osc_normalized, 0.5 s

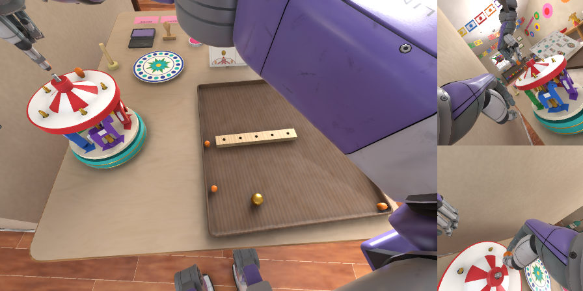R 603 220 984, -1 0 -100, 87 49 -1, 3, tips 15 34 124, 16 59 126, 6 45 63, -10 43 56. L 518 362 909, 43 -24 -87, -76 42 -50, 10, tips 15 -34 125, 21 -60 126, 4 -59 125, -12 -60 122. Base. Head -18 59. Camera 174 -21 1205, 48 -16 -86, -31 -95 0

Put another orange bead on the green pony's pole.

[-0.003, 0.187, -0.158, 0.006, -0.001, 0.141, 1.00, 0.000, 0.000, 0.000, 0.000, 0.000, 0.000, 0.000, 0.000, 0.000, 0.000, 0.000, 0.000, 0.000, 0.000, 0.000, 0.000, 0.000, 0.000, 0.78, 0.000, 0.000, 0.000, 0.000, 0.000, 0.000, 0.000, 0.000, 0.000, 0.000, 0.000, 0.000, 0.000, 0.000, 0.000, 0.000, 0.000]
